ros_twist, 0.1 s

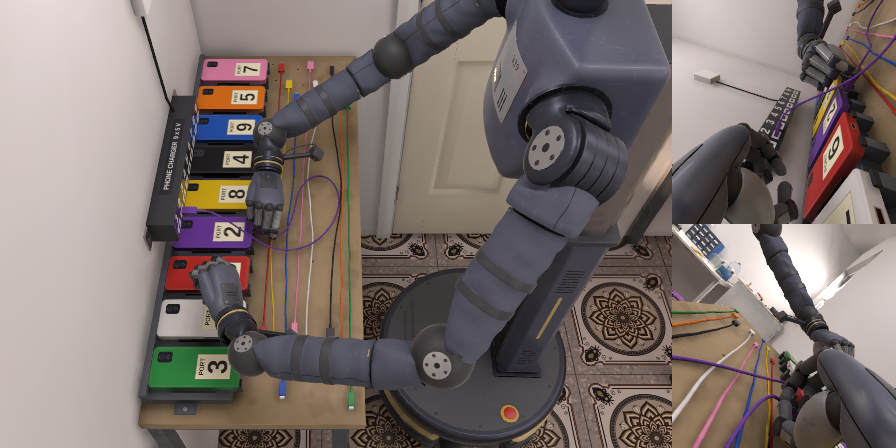R 524 55 22, 10 60 -79, -14 80 59, 0, tips 18 42 106, 20 51 107, 7 45 63, -10 43 56, -22 41 51. L 630 195 82, 64 -42 -64, 2 85 -53, 1, tips 17 -35 106, 18 -58 108, 6 -43 74, -10 -40 66, -21 -39 59. Base. Camera 368 805 1144, 2 -58 -82, -100 -3 0

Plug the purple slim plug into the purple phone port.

right_twist: {linear: {x: 0.000, y: 0.000, z: 0.000}, angular: {x: 0.00, y: 0.00, z: 0.00}}
right_gripper: {position: 0.000}
right_thumb: {thumb_x: 0.000, thumb_y: 0.000, thumb_z: 0.000}
right_index: {index_x: 0.000, index_y: 0.000, index_z: 0.000}
right_middle: {middle_x: 0.000, middle_y: 0.000, middle_z: 0.000}
right_ring: {ring_x: 0.000, ring_y: 0.000, ring_z: 0.000}
right_little: {little_x: 0.000, little_y: 0.000, little_z: 0.000}
left_twist: {linear: {x: 0.000, y: 0.000, z: 0.000}, angular: {x: 0.00, y: 0.00, z: 0.00}}
left_gripper: {position: 0.000}
left_thumb: {thumb_x: 0.000, thumb_y: 0.000, thumb_z: 0.000}
left_index: {index_x: 0.000, index_y: 0.000, index_z: 0.000}
left_middle: {middle_x: 0.000, middle_y: 0.000, middle_z: 0.000}
left_ring: {ring_x: 0.000, ring_y: 0.000, ring_z: 0.000}
left_little: {little_x: 0.000, little_y: 0.000, little_z: 0.000}
cmd_vel: {linear: {x: 0.000, y: 0.000}, angular: {z: 0.00}}
